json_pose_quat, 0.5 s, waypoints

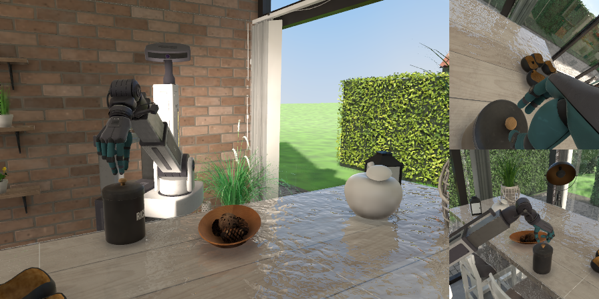R 201 -642 1311, 1 1 -100, 24 -97 -1, 36, tips 15 22 122, 24 73 123, 6 73 123, -9 31 78, -18 32 70. Camera 702 -1371 1494, -28 95 -16, 96 28 0
{"arm": {"position": [0.201, -0.642, 1.311], "rotation": [0.006, -0.993, -0.120, -0.006], "gripper": 0.036, "thumb": [0.015, 0.022, 0.122], "index": [0.024, 0.073, 0.123], "middle": [0.006, 0.073, 0.123], "ring": [-0.009, 0.031, 0.078], "little": [-0.018, 0.032, 0.070]}}

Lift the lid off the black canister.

{"arm": {"position": [0.201, -0.645, 1.310], "rotation": [0.004, -0.993, -0.118, -0.004], "gripper": 0.037, "index": [0.024, 0.072, 0.123], "little": [-0.018, 0.032, 0.071]}}
